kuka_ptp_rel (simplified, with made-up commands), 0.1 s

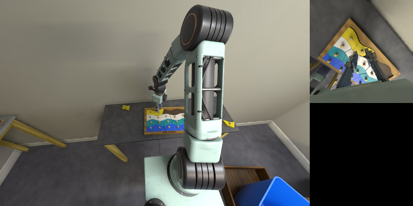R joints 7 38 16 115 -20 29 -33, 465 51 79, 0 0 -100, 84 -54 0, 28. Torso joints 398. Base. Camera -5 127 742, 62 -6 -78, -10 -99 0

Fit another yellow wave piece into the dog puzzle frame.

PTP_REL {A1 -1.98, A2 0.41, A3 0.59, A4 -1.99, A5 0.10, A6 1.68, A7 0.68}
